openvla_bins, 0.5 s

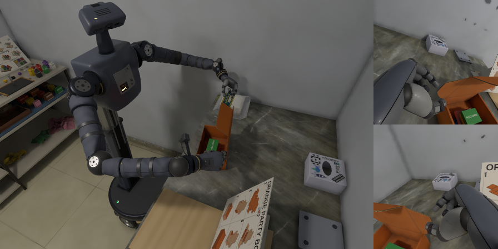R 131 118 947, 31 -9 95, 95 0 -31, 13, tips 15 27 124, 15 67 125, 7 43 74, -10 40 66, -21 39 60. L 242 -168 1294, -24 92 -31, -96 -18 22, 15, tips 15 -25 124, 16 -66 125, 6 -43 74, -10 -40 66, -21 -39 60. Base. Camera 1875, -3 -74 -67

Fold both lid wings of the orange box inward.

148 135 132 132 113 147 33 128 128 128 128 128 128 128 128 128 128 128 128 128 128 128 147 141 115 132 129 120 15 128 128 129 127 124 130 128 128 129 128 128 129 128 128 128 128 128 128
